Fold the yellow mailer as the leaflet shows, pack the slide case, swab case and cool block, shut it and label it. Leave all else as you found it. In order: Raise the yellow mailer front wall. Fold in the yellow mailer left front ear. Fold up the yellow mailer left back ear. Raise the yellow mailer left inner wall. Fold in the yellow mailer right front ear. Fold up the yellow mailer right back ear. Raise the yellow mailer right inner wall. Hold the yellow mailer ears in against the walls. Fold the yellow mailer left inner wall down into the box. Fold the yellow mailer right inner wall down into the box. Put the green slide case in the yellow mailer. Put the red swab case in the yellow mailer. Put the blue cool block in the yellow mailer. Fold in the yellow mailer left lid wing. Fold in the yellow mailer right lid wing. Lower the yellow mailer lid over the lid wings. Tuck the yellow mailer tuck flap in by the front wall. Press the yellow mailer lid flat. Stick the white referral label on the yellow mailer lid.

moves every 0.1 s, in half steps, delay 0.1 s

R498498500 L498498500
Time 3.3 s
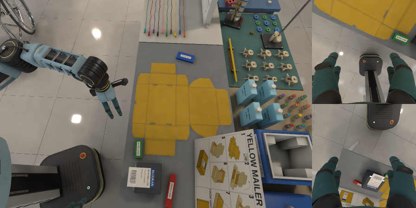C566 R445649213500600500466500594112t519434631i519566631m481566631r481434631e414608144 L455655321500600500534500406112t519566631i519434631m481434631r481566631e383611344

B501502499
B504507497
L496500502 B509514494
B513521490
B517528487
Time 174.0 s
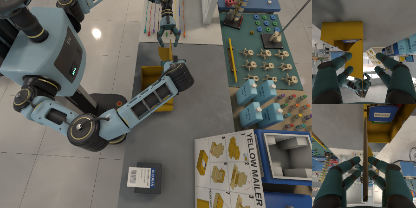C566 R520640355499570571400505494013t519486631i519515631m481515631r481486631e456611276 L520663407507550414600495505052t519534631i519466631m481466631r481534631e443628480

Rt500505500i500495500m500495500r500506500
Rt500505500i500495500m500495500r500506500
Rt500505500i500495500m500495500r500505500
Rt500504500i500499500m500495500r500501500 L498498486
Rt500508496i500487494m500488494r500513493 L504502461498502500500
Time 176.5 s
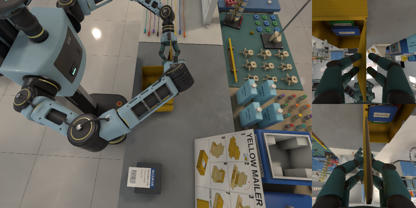C566 R520640355499570571400505494000t519495630i519507630m481507630r481494631e455611276 L520664381506550413600495504014t519517630i519486629m481481630r481514629e453628471

Lt500494498i500508497m500512496r500491497
Lt500494498i500508497m500512496r500490496
Lt500493498i500510497m500511496r500489496
Li500511496m500511496r500488495
Lt500493497i500512495m500512495r500487494
Lt500492497i500513494m500513494r500486494
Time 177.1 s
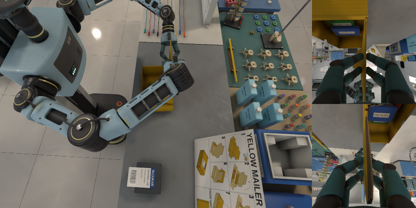C566 R520640355499570571400505494000t519495630i519507630m481507630r481494631e455611276 L520664381506550413600495505001t519510629i519493628m481490629r481509628e453628471

Lt500492496i500514492m500515493r500485492
Lt500491496i500515492r500484492
R498498498500500496500t500520488i500468477r500533476 Lt500490496i500516491m500517492r500482491
R498500498499504478500i500469478m500469477r500532477 Lt500490495i500517490m500518491r500481490
R496500498501506454500t500519489i500470479m500469478r500531478 Lt500489494i500518489m500519490r500480489
R486502498501506423500t500518490i500470480m500470479 Lt500488494i500519488r500479488
R475506497501502403500m500471480r500531479 Li500521488m500520489r500478487
R471508497503500401500i500470481r500531479 L498496498t500488494i500522487m500521488r500477486
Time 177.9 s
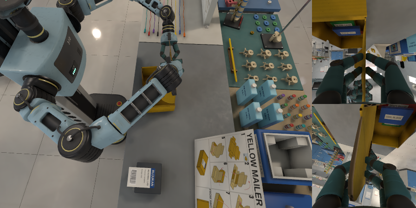C566 R520640355521567571406533498000t519495630i519507630m481506630r481493631e451611269 L520664381506550413600496505000t519509628i519493628m481490629r481509628e453628471

R472508499502498409500i500471481m500473482 Lt500487494i500523486m500523487r500476486
R474510501501498419500m500475484e451490457
R476512503499498426500e462494468
R474514505500496432500e477536473
R477516507498496434500
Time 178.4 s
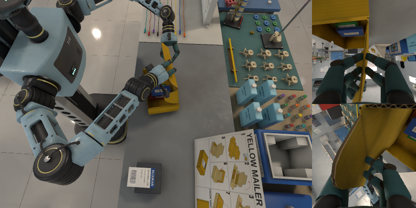C566 R517642354556541572441581500000t519495630i519508631m481504629r481492631e439612255 L520664380506550414600495505000t519509628i519493628m481489629r481508628e453628471

R482516504499498436500t500517490m500477486 Lr500478487
R488516501499500438500
R490516501501500437500e478652499
R492516503501500439500e470672516
R494518501499502442500e458684533
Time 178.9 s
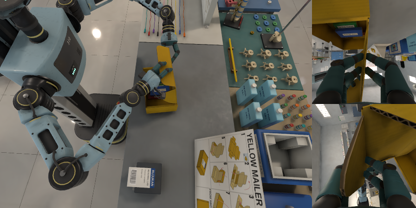C566 R514644355566513574481598500000t519495630i519508631m481504629r481492631e435634251 L520664381506550413600495504000t519510629i519494628m481489629r481507628e453628471

R498520496500504444500e449674548
R499522494501504437500
R503526494503504423500
R504520496502506443500t500510495i500483491m500486493r500520490
R504504496500506502500t500501499i500498499m500499499r500502499e490530519
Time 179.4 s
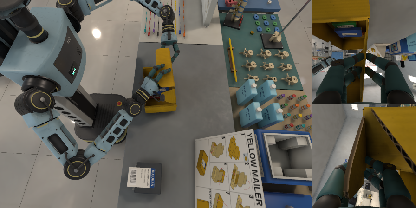C566 R513647355564482574526597502000t519495630i519508630m481504629r481492631e426666259 L520664381506549413600495504000t519510629i519494628m481489629r481508628e453628471

R502482498499506561500t500498500i500502500m500502500r500498500e520482496
R500472500495502599500t500495500i500503500m500504500r500496500e547452489 L496500498502500502500
R492466503495502611500t500489500i500507499m500511500r500493499e570438500
R486460504493506614500t500478500i500522499m500523501r500480498e588430514
R474452505488516608500t500476501i500525499m500525501r500474497e602418530
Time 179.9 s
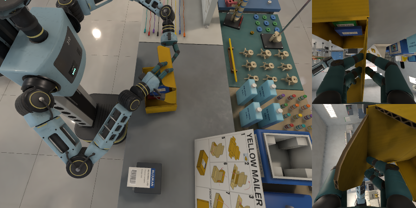C566 R515645354568509572486599501006t519490630i519513631m481508629r481485632e429665260 L520664380506550414600496504000t519509629i519494628m481490629r481508628e454628471

R458440503477528597500i500517500r500482499
R448430504464538589500t500495500i500504500m500507500r500496499
R446426502451544584500t500489500i500509501m500513501r500492501
R463434510443540581500t500484500i500515501m500518501r500487501e604338617 L494498501500500496500
R496456521439530578500i500515500e577326624 L490498501499500492500e498500504
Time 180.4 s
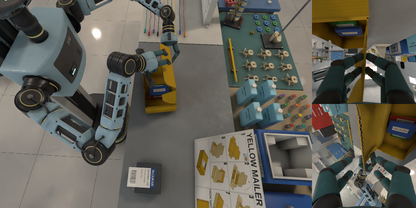C566 R507634355554565553424565497051t519467631i519534631m481532631r481465631e452644271 L520664380506550414600496504000t519509629i519494628m481490629r481508628e454628471

R528478533438520576500e548326637 L486500502500500486500e489496511
R540494534444516571500e523342648 L482500500502500480500
R533506522451514562500e503378645 L474504499501500470500
R517516508461512549500e494418622 L468506498502500462500
R506530499477508529500e494458569 L464506498501502460500
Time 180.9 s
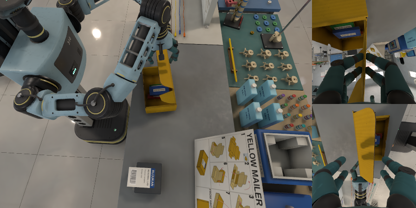C566 R510631360509599508401509495080t519452631i519548631m481548632r481452631e462611299 L517664381513549414598482505000t519509629i519493628m481490629r481509629e451627474

R502536496e499486524 L470506497502502464500i500523485m500521488
R499530494496502502500 L479504496501502476500
R500516496 Li500524484r500475485
L496500498499500494500
L498500498
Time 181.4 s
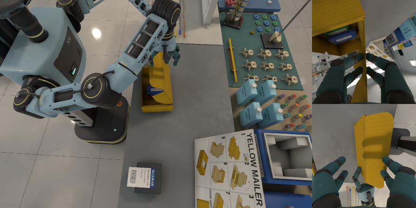C566 R510636360500600500400500497080t519452631i519548631m481549632r481452631e461606307 L513665380522547414593464504000t519509629i519493628m481491629r481510629e445628479

hold
hold
R506514497500498500500e500502504
R510530497e500502500 Lt500491495i500518489m500515492r500480489
R502548498e503510488 L498498496502500502500t500497499i500507497m500505498r500493497
R490558497 L498498496501500506500t500501500i500499500m500499500r500501500
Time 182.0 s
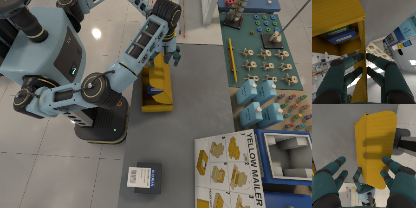C566 R511638360500600500400500496080t519452631i519548631m481549632r481452631e461606307 L513665380522546414593464505000t519509629i519493628m481491629r481510629e445628479

R490562497 L494498497501502506500t500503500i500497500m500497500r500503500
R496562496 L492500497t500505500i500495500m500495500r500505500
R500544498m500499500 L490502499t500519501i500479502m500481501r500519501
Rm500498500 L488502501t500526501i500476502m500474501r500525501
R500510498m500497500 L491502507t500519501i500480502m500473500r500518501
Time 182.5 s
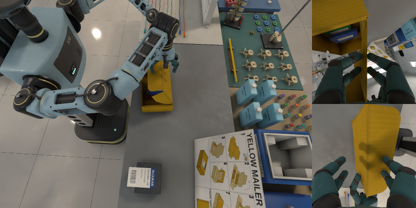C566 R511649360499600500400499496081t519452631i519549631m481550631r481452631e463610303 L512666380520547414594467504009t519514629i519489628m481486629r481514629e445628479

L491502509t500508501m500479499
Ri500499501 L492500517t500500501m500486499
Rm500496500 L491500525m500493499
L492500537m500504501
L493500547i500499500m500510501
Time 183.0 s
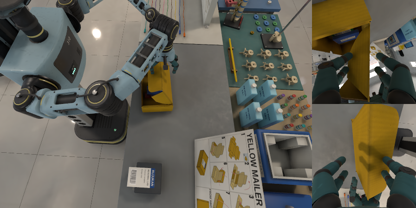C566 R511651360499600500400499496081t519452631i519549631m481551631r481452631e463611303 L511666383520547414594467504051t519535631i519467631m481455630r481534631e442628481

Rm500495501 L497500559m500511502
Rt499501500i500498500r500501500 L502500570502502500500m500508501
R496504496t499500500m500496501r500500499 L520502588509512493500
R492506497502500496500t500501500i500499500r500500499 L539506596520524484500
R490508497i500499500m500497500 L561518573537546470500
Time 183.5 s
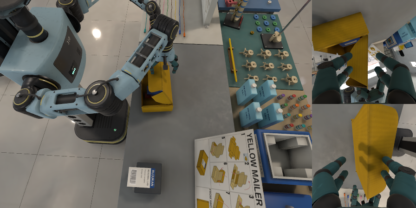C566 R511651360499600499400499496080t518452631i519548631m481549631r481453631e463611303 L511666397519548414594466502052t519534631i519466631m481465631r481534631e436629485

R490510497501500494500t500501500i500498500m500498500r500502500 L577528537549564456500t500506500i500494501m500495500r500506501
R490510497t500505501i500492501m500492501r500508501 L585536504559576449500t500515500i500485501m500486500r500515501e614484406
R490510497t500501500i500498500m500498500r500502500 L585540482562580444500i500486500e614478388
R488510497502500496500t500504500i500493501m500492501r500507501 L572544445564580444500r500510500
R488510497501500494500t500500499i500498500m500499500r500501500 L556550409564580444500
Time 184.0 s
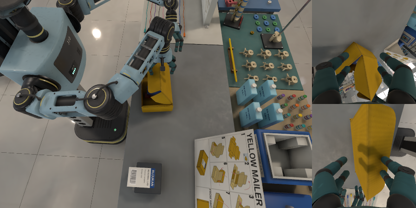C566 R509652360502600500400502496074t519455632i519545631m481547631r481457631e463612299 L526673406502571429570449451074t519546631i519456632m481456631r481545632e453628472

R488510497i500500501r500498500 L542554374562576446500
R488510497499500494500t500499500i500501500m500499500r500497500 L528556356557570449500
R488510497 L509554354544554461500
R488510497t500502500i500499500r500502500 L491548366529536472500
R490508497502498496500t500501500m500497500r500500499 L470536395516520484500
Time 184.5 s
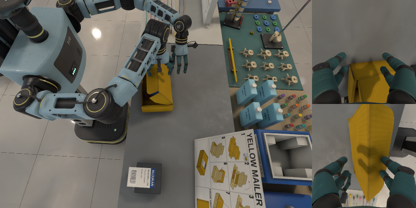C566 R506654360504600500400504496074t519455631i519545631m481546631r481456631e462612297 L534685384502593463515463408081t519549631i519452631m481452631r481548631e468625444

R488510497501500494500m500499500 L459526426
R480522498500500484500t500506500i500490500m500490500r500508500 L465514458
R470536497501500474500
R464544498502500466500t500505500
R464548498502500466500
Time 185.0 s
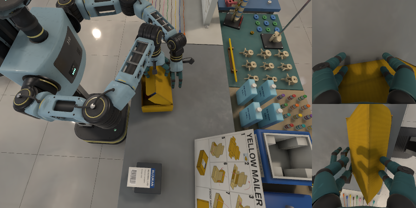C566 R503658360512599500401512496065t519460631i519541631m481542631r481461631e462613292 L529690369505595470504470405081t519549631i519452631m481452631r481548631e470625437

R468542498501500470500
R474532499501500476500
R484520500
R492510499501500492500
R498506500
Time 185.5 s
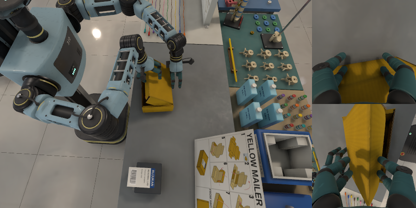C566 R497665359531595501405531496060t519462631i519538631m481539631r481464631e460615285 L529691369505595470504469405081t519549631i519452631m481451631r481548631e470625437

hold
hold
hold
R498506500500498496500
R496512500501496494500
R492520501501496492500 Lr500500499
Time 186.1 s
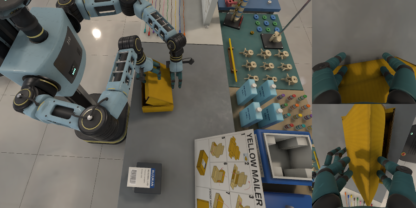C566 R497666359532595501405532496060t519462631i519538631m481538631r481464631e460615284 L529691369505595470504469405081t519549631i519452631m481451631r481548631e470625437

R490528499501498490500 Lm500501500
R488534499501500490500
R486540500501500490500
R488546499501500490500 Lr500501500
R488546499
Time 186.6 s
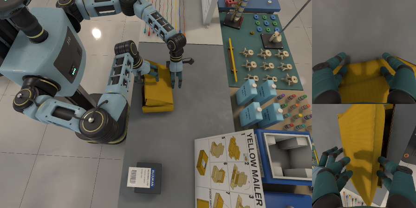C566 R494672359537593502407537494060t519462631i519538631m481538631r481464631e460617283 L529691369505595470504469405081t519549631i519452631m481451631r481548631e470625437

R492532497499500506500t500498500i500500501m500500501r500498500
R493516493499502522500t500495500i500504500m500504500r500493500
R493504493498502536500t500493500i500507500m500507500r500490500 Lm500501500
R492498497499500540500t500494500i500506500m500506500
R490500499498500536500i500505500m500505500
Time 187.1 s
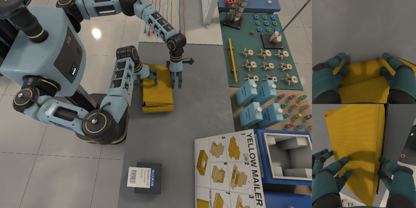C566 R492678358529596501405529495068t519458631i519542631m481542631r481460631e460620283 L529691369505595470504469405081t519549631i519452631m481451631r481549631e470625437

R486504500499500528500i500502500m500502500 Lr500500501
R484516500500500518500r500499500
R484526500
R484530500r500501500
R486530500t500502500r500502500
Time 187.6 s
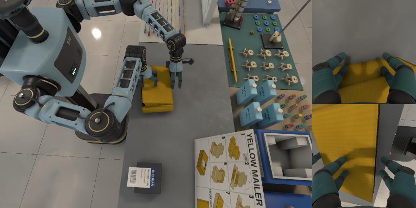C566 R489680358511599501401511495077t519453631i519546631m481546631r481453631e461622284 L529691369505595470504469405081t519549631i519452631m481452631r481549631e470625437

R488526499500500498500t500503500 Lm500499500
R492522499499500494500
R496514498t500503501r500503500
Lr500500499
hold
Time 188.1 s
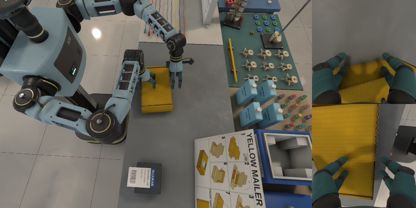C566 R488685358513599501401513494076t519454631i519546631m481546631r481453631e461624284 L529691369505595470504469405081t519549631i519452631m481451631r481549632e470625437

hold
Rt500503500
hold
Rt500503500
R498498500 L500492502500498500500
R498470498r500501501 L505454511504482502500
R498436498t500503501e498468502 L511414525511460505500t500506500i500494500m500494500r500506500
R498408500t500501500r500500501e496454500 L500396538521434508500t500517500i500482500m500483500r500517500
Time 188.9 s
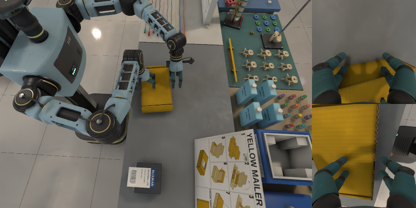C566 R488684358514599501401514494074t519455631i519546631m481546631r481455631e461624284 L529689369506595470507470405081t519549631i519452631m481451631r481549631e470624437

R498402500t500498500r500499500 L487404546527414511500
R498428500 L475416549532400514500r500512500e488424483
L475428549532400514500
L480450535525426511500
L488474519
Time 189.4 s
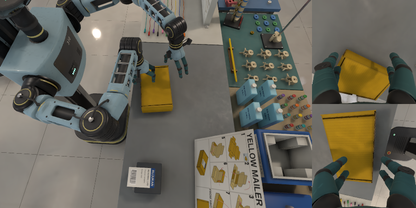C566 R488668358513599501401513494075t519455631i519546631m481546631r481455631e460616284 L528670379509599493561489422112t519566631i519434631m481434631r481566631e468609437

hold
hold
hold
hold
Re502514500
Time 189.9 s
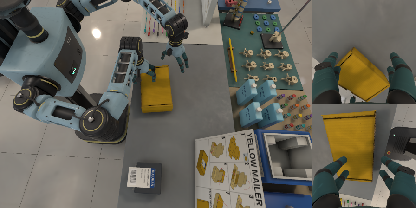C566 R488668358513599501401513494075t519454631i519546631m481546631r481454631e460616284 L526667382507600501575495433112t519566631i519434631m481434631r481566631e467606435

Re506540503
Re506556501
R498498498500500498500t500502500i500498500m500498500r500501500e506566503 L498498500500498500500
R490492463500500484500t500511500i500488500m500488500r500511500e490552465 L493492509495478493500
R476482414502500466500t500511500e459528408 L487482524490450485500
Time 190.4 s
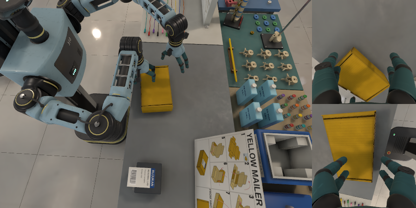C566 R488668358514599501401514494073t519455631i519545631m481545631r481455631e461623284 L526667382507600501575495434112t519566631i519434631m481434631r481566631e467607435

R463476373502502451500t500511500i500488500m500488500r500511500e426510362 L478476535487426477500
R457474352502502449500t500512500i500488500m500488500r500512500 L474472539485414474500
R479480351501502456500t500512500i500488500m500488500r500512500 L474472539485412474500
R513486355500504468500t500512500i500488500m500488500r500512500 L477472541485410474500
R531494349498504480500t500504499i500494499m500494499r500506499 L482480532488430481500
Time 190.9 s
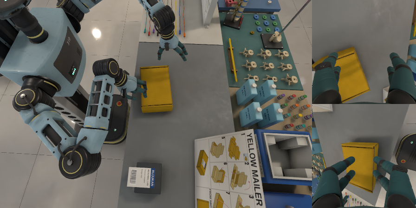C566 R484663331544590503410544496037t519474631i519527631m481527631r481472632e445627259 L523662389525597500595476483112t519566631i519434631m481434631r481566631e462600447

R531500335497506490500t500502500i500498500m500498500 L488488519493458489500
R511504319t500505498i500494498m500493498r500507498
R490506308498506496500t500513496i500482494m500482494r500519494
R473510298499506490500t500501500i500499500m500499500r500501500
R462516293498506480500t500506498i500490497m500490497r500509497
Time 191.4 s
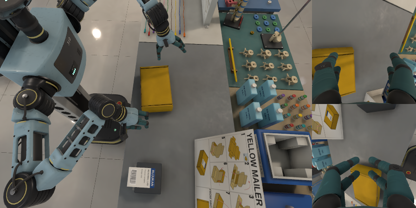C566 R488664295550587502413550499013t519485629i519514629m481514629r481486629e413627240 L521660392531595503595469508112t519566631i519434631m481434631r481566631e458597451

R448524291498506464500t500495502i500507503m500507503r500493503e260470530 L498500502
R434532296496506448500e264472566
R415538325496506432500e280484596 Le500496496
R400542367497506422500r500497501
R396544417496506416500
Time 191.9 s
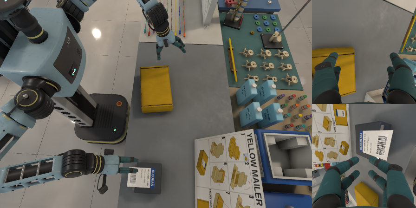C566 R477670254575566500434575501021t519481631i519519631m481519631r481481631e364622246 L521660392531595503595469508112t519566631i519434631m481434631r481566631e458597451

R400542457494510414500
R423530483494508432500
hold
R480504502
hold
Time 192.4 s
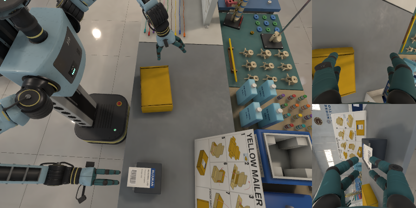C566 R462677246597525496475597501022t519481631i519520631m481520631r481480631e348616258 L521660392531595503595469508112t519566631i519434631m481434631r481566631e458596451

R498498502500500498500
hold
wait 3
R498496504 L498498504
hold
R498496504
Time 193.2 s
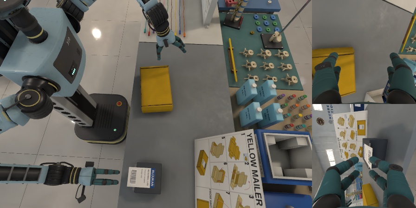C566 R461677247597524496476597501022t519481631i519520631m481520631r481480631e348616258 L521660392531595503595469508112t519566631i519434631m481434631r481566631e458596451

L498500504
hold
L498500502
hold
R504506502
R518530502
R534548502
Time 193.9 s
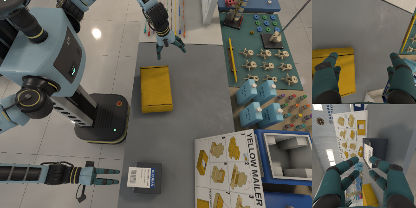C566 R462677247597524496476597501022t519481631i519520631m481520631r481480631e348617258 L521660392531595503595469508112t519566631i519434631m481434631r481566631e458596451

R544548501
R546534501
R546518501
R540508501t500504500i500495500m500495500r500505500
R526502501
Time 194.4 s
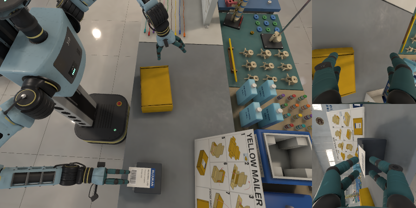C566 R470685247597524496476597501022t519481631i519520631m481520631r481480631e354628252 L521660392531595503595469508112t519566631i519434631m481434631r481566631e458596451

Rt500504500i500495500m500495500r500505500
Rt500504500i500495500m500495500r500505500
Rt500504500i500495500m500495500r500505500
Rt500504500i500495500m500495500r500505500
Rt500504500i500495500m500495500r500505500
